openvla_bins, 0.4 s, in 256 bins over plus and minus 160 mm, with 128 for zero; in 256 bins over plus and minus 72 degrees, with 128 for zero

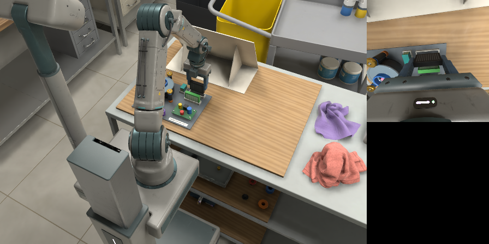R 62 -168 1561, 3 64 76, 88 35 -33, 69. Base. Camera 1180, -3 -64 -77

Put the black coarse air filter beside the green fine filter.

128 131 131 128 128 128 136 128 128 128
